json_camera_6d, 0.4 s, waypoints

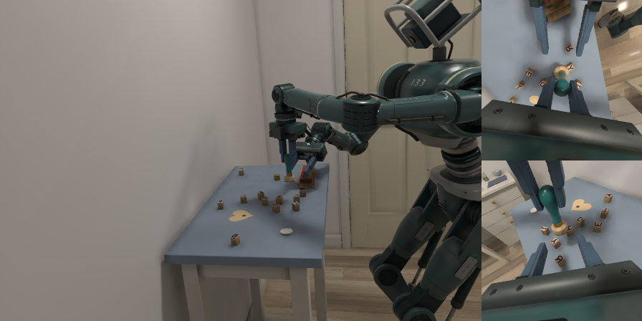R 190 34 1350, -50 68 -54, -78 -8 62, 55. L 153 -4 1294, 9 96 27, 66 14 -73, 25. Base. Camera 503, -10 -96 -27
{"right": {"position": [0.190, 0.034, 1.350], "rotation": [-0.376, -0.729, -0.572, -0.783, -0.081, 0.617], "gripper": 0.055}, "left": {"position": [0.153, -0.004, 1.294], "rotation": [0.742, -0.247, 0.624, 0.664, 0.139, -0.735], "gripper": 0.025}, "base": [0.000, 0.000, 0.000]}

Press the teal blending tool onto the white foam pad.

{"right": {"position": [0.191, 0.033, 1.350], "rotation": [-0.376, -0.729, -0.572, -0.783, -0.081, 0.617], "gripper": 0.055}, "left": {"position": [0.153, -0.004, 1.294], "rotation": [0.742, -0.247, 0.624, 0.664, 0.139, -0.735], "gripper": 0.000}, "base": [-0.001, 0.005, 0.026]}
